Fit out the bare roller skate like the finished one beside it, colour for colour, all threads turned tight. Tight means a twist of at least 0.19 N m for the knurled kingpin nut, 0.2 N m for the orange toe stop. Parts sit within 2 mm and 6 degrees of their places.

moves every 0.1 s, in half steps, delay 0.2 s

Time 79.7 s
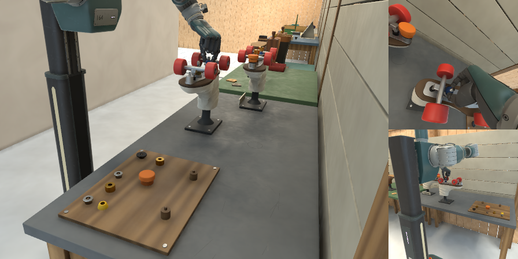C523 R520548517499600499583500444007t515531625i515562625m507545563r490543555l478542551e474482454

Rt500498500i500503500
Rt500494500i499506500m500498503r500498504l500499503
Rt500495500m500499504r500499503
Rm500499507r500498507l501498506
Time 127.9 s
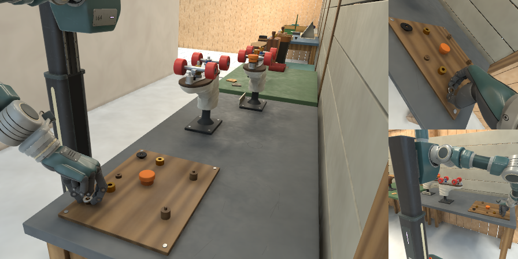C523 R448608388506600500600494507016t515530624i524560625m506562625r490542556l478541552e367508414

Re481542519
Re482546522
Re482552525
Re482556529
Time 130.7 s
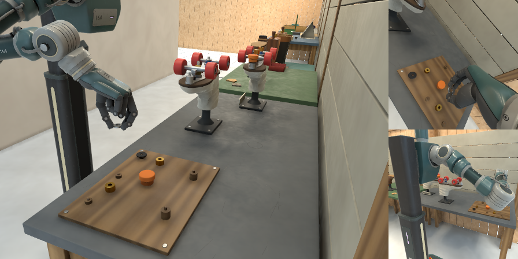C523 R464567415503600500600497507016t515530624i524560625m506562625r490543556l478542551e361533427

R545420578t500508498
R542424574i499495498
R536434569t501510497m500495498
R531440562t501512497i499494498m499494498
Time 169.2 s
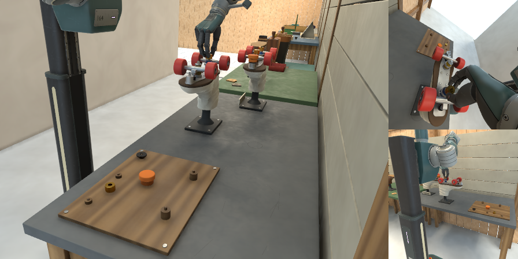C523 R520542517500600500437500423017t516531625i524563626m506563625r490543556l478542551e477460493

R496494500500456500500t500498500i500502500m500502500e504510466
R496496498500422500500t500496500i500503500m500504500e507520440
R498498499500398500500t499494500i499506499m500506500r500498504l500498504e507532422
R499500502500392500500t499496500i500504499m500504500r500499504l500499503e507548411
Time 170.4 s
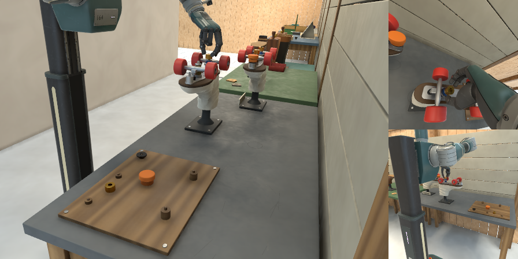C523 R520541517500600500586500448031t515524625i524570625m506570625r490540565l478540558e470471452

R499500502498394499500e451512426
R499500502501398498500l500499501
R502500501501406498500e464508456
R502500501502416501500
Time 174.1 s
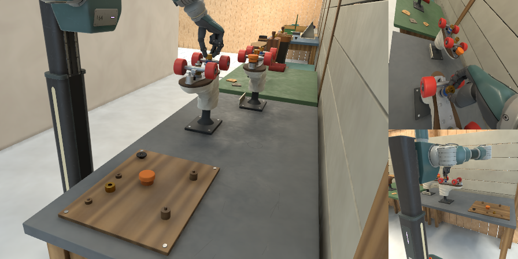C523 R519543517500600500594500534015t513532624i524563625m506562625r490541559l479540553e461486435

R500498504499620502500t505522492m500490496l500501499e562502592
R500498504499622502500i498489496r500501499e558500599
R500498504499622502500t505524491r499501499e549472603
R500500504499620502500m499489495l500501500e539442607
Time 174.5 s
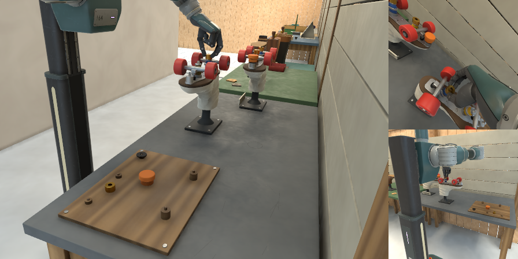C523 R519542517500600501591500458016t514532624i524563625m506562625r490542556l478541551e472486451

R501498503499622502500t506526490i497488496r500501499e530448602
R499498502499622502500m499488495
R499498502501622503500t507527489e520516569
R497498501501620503500i498487495e514500564
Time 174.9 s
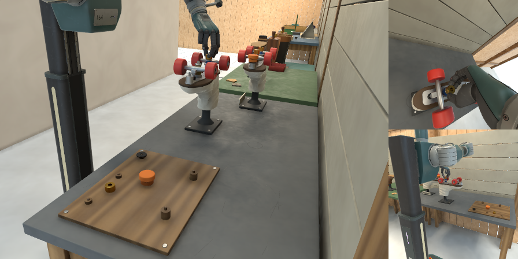C523 R520542517501600501530500405015t514532624i524563625m506562625r490543556l478542551e479479469

R497498501501594503500t506528489i498486495e505476550
R495500504500560504500e496440554
R496500503501538503500e483406566
R496498503500534500500e480414567
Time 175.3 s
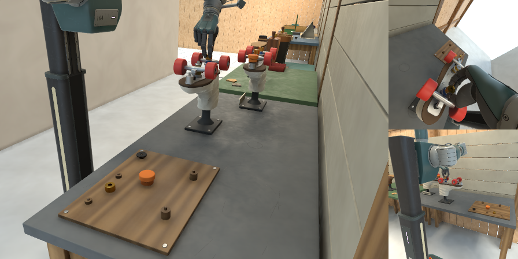C523 R520542517501600500460500408015t515532624i523563625m505562625r490543556l478542551e480474480

R497498501500532500500e483444557
R497498501502526501500e488468544
R497498501502514501500t504527489
hold
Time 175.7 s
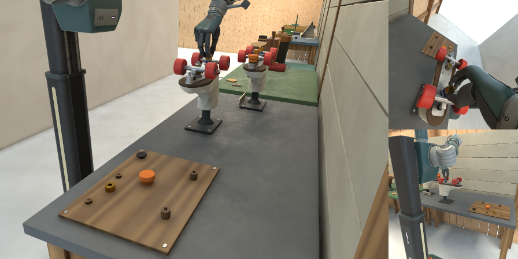C523 R520542517500600499440500420015t516532624i523563625m505562625r490543556l478542551e477460492

Rt503526490i498486495
hold
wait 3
R494498499
Rt502525490i498487495m500490495
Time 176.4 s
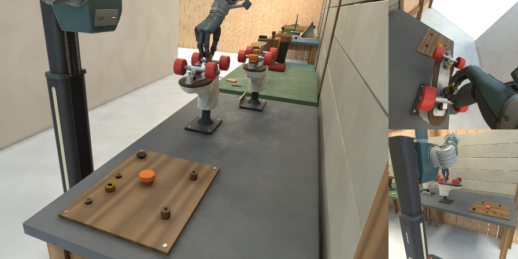C523 R520542517500600500437500422015t516532624i524563625m505562625r490543556l478542551e477460493

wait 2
Rt501518494i498491497m500494497
R496496500500498500500t500505499i499497500m500498500
R496494500500490500500t500499500i500501500m500501500
R496492500500478500500t500499500i500501500m500501500e502502488
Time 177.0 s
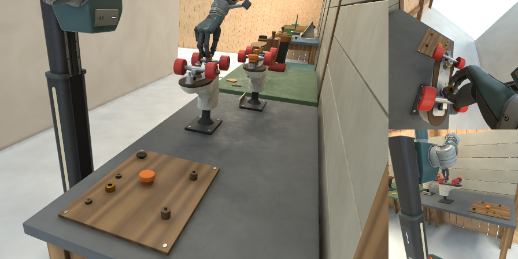C523 R520542517500600500437500422016t516531624i524564625m505561624r490543556l478542551e477460492

R496492498498446499500t500499500i500502500m500502500e505510462
R496496498500414500500t500499500i500502500m500503500e508526434
R498500499500394500500t499494499i500505500m500506500r500499502l500499501e508540416
R498500499500390500500r500498504l501498503e507556406
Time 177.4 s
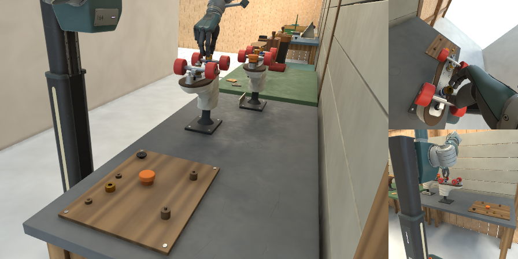C523 R519541517499600500468500405021t516528625i524566625m505564625r490543556l478542551e477461485

R500498500499390497500t499496500i500502500m501504501r500498507l501498506e499550409
R500498500500390496500l500499503
R501496503500390496500l500500502
R499498502499390497500m500501500r500500502l500500502
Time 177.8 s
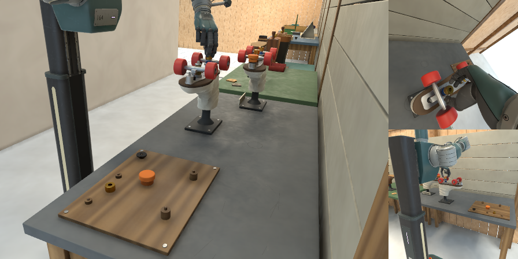C523 R519541517499600500543501410031t515523624i524569625m506569625r490541562l478540556e476469467

R499498502498392499500i500501500r500500502e461490416
R498500499498392499500r500500502
R498500499500390500500r500500502l500500502e449502412
R497500501500390500500
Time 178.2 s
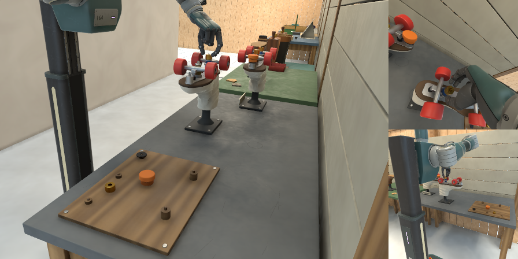C523 R519541517500600500593500464031t515523625i524570625m506570625r490541564l478540558e469467451

R499498502500398500500
R501500503501404498500l501499501e461512445
R502500501500414500500
R504498502501422498500
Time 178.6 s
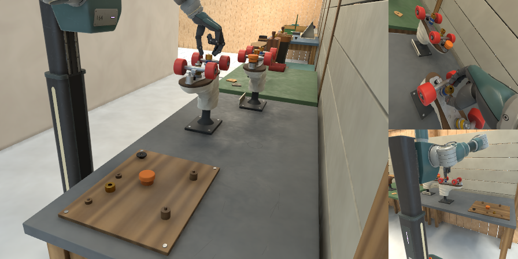C523 R519541517500600499594501535032t515523625i524570625m506570625r490541566l478540559e459469437

R504500502500428500500
R502500501500428500500e501564480
R501500503500424500500e510602485
R499502502500422500500e514622494
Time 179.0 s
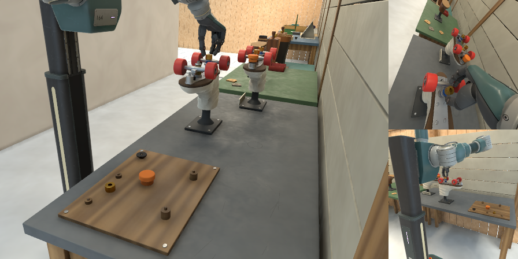C523 R519541517500600499564501577032t515523625i524570625m506570625r490541566l479539560e457474433

R497502501500426500500e522598514
R497500501500432500500
R498502504498446499500
R498508504499462497500
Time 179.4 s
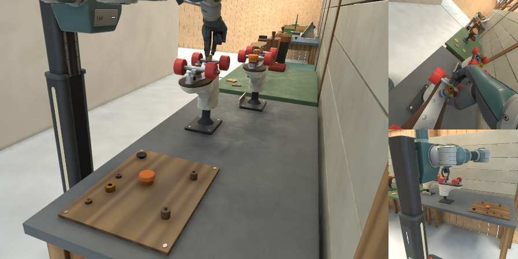C523 R519541517499600500518500598032t515523625i524570625m506570625r490541566l479539560e461493434

R499508502500480500500
R499504502500492500500
R499500502
hold
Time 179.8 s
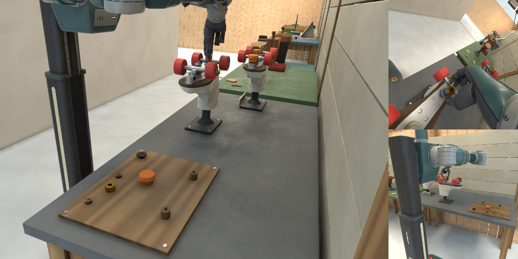C523 R519542517500600501500499600032t515523625i524570625m506570625r490541566l479539560e463496437

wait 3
R501500503
hold
R500500504
hold
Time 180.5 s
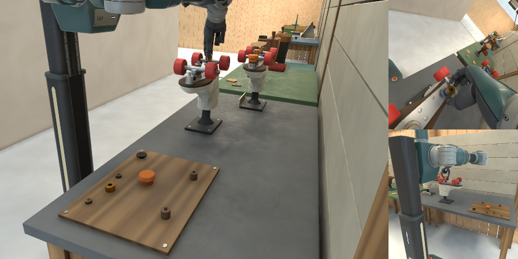C523 R520542517500600500500500600032t515523625i524570625m506570625r490541566l479539560e463496437

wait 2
Rt500505500i500497500m500496500
Rt500506500i500491500m500495500
R499500502500502500500i500496500m500495500
R499500502500506500500t500505500i500495500m500495500
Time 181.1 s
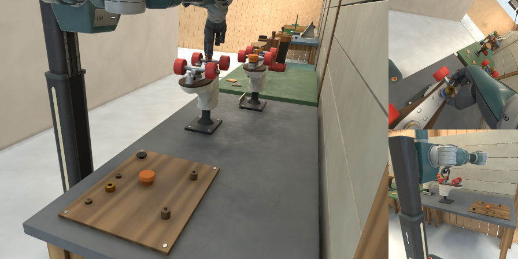C523 R520543517500600500500500600025t515527625i524567625m506567626r490541566l479539560e463496437

R499500502500516500500t499505500i500496500m500495500
R499500502500528500500t500508498i499496499m500496498
R499500502500552500500t502524491i498489496m499489494r500500498l500500498e481472476
R499500502500574500500t505535483i497483493m499483491r500500497e476444473
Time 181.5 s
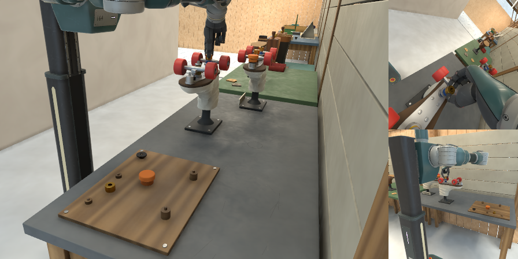C523 R520543517500600500511500599018t515530625i524563626m506564626r490541566l479539560e462495436

R498498504500586500500t504531486i497485494m499486493l501500497
R500496504500584500500t504531486i497482494m500484493r500500497l501501497
R500498504500582500500r500500497e496484498
R500498504500586500500t504530487i497483494l500500498e504532500
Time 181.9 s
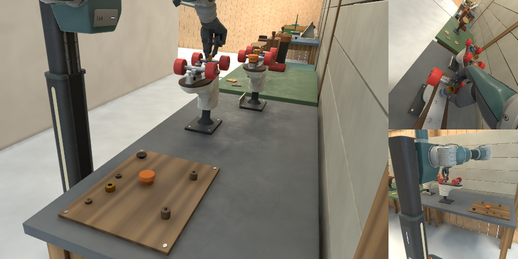C523 R519543517500600500560501580015t515533624i524562625m505563625r490540563l479539557e458484432

R500498504502592501500t505527489i496486495m499487495r500500497l500500498e518546514
R501498503502600501500t505523491i496489496m499489495l500500498
R501498503500606500500t505519493i497490496m499491496r500501497l500501498
R501500503500608500500t504516494i498491497m500492497l500501498
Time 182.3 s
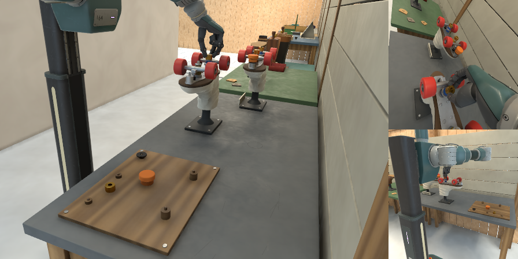C523 R519543517499600500595501530015t514532624i525562625m506563625r491540559l479540554e461489434

R501500503500610500500t503515495i498492497m500493497r499501498e556484582
R499498502499610502500t503518494i498492497r499501498l500501498
R499498502499610502500t504523492i497489496m500491496e550474594
R498500504499610502500t505527490i497487496m499489496r500501499l500501499e542452597
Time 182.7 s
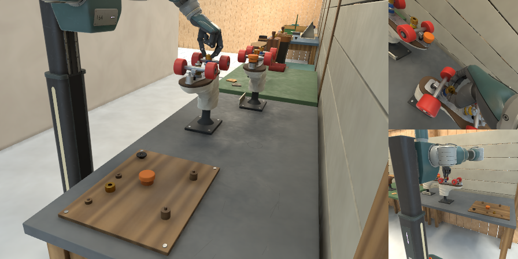C523 R520543517500600501590500457016t515531624i524562625m506562625r490542557l478541552e471487448

R499500502499610502500t505529488i497486495m499488495r500501500e533438599
R499498502499610502500t505530487m499487494e527470589
R497498501501612503500t505529488r500501500
R497500501501612503500t505528489m501488495e516510563
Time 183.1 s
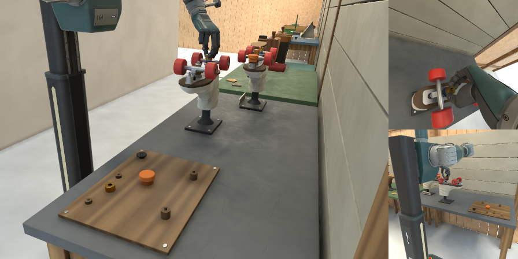C523 R520543517501600500537500407015t515531624i523562625m505562625r490542556l478542551e478479466

R497500501501610503500t505527489i498486495e511490560
R497498501499590502500t504526490i498487495m501490496e505474550
R495500504501560503500t504524491i498488496e498450546
R495500502502540501500t504522492m499490496e485404562
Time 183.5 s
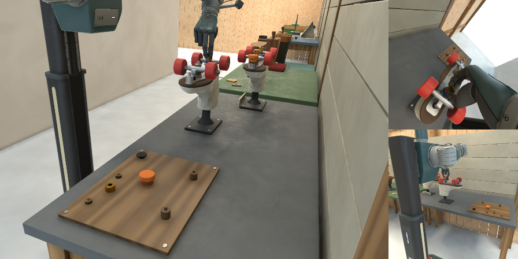C523 R520543517500600499466499406015t515531624i524562625m506562625r490543556l478542551e481479478

R496500503501534498500t504521493i498489497m499491497e480408567
R496498503501530498500t503520493m500492497e482438559
R497500501502524501500i498489496e488468544
R497500501502516501500t503519494m500492497
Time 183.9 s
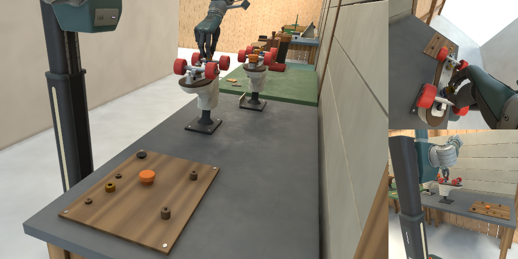C523 R520543517500600499443500418015t516532624i524562626m506562625r490543556l478542551e478463489

Rt503518494i498490496
Rt504519494
Rt504520493
Rt504522492i498489496m500491496
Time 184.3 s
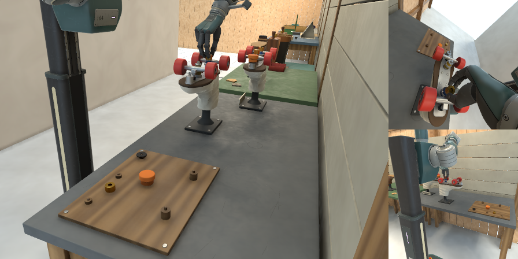C523 R520543517500600500437500422016t515531624i524562625m506562625r490543556l478542551e477460492

Rt502512496i499494498m500495498
R496498503500498500500t500501500i500499500m500499500
R496496503500494500500t500499500i500501500m500501500
R497494501500488500500t500498500i500502500m500502500
R497494501500470500500t500498500i499502500m500502500e501504480
R497494501500442500500t500498500i499502500m500503500e505514457
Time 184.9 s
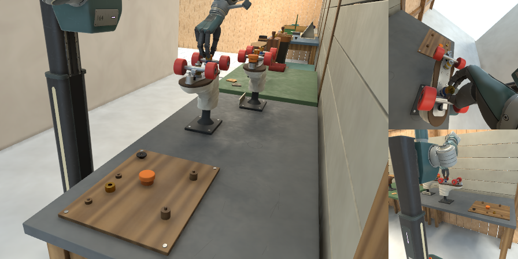C523 R520542517500600500442500419020t515529624i525564625m506564626r490543556l478542551e477460492

R498498499500420500500t500495500i499506500m500505500r500499502l500499501e508524438
R498498499500412500500i499506500r500499504l501498505e508534430
R498500499499410497500i500503500r500497505l500499504e506544424
R497500501499410497500r500498506l501498504e502554420
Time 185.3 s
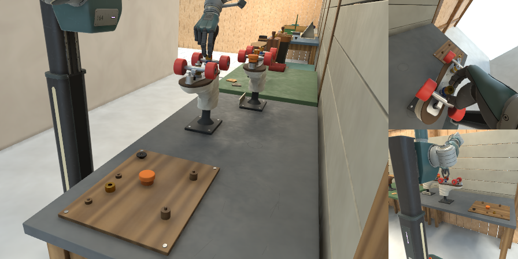C523 R520542517499600500485500401029t515525624i524569625m506569626r490542558l478541552e478464482

R499498502499416497500r500500504l500499505e496546426
R500498500498428499500r500501504
R499500502498442499500r500500502l500500502
R498506504500458500500r500500502l501500501
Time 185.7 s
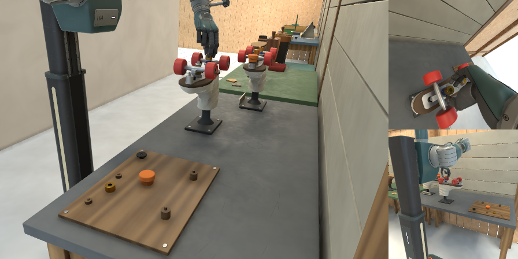C523 R520542517500600500541500409031t515524624i524570625m506570626r490541564l478539558e477471467

R498508504501474498500r500499501
hold
R499502502500498500500
hold
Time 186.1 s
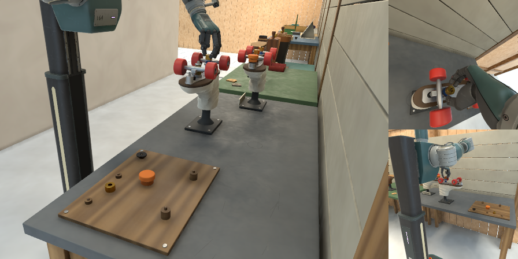C523 R520543517500600500560500420031t515524624i524570625m506570626r490540566l479539559e475471463

hold
Rt500502500i500498500m500497500
Rt500508500i500492500m500492500
R497500501500502500500t500512500i500488500m500488500
R499500502500504500500t501504499i500497499m500497499
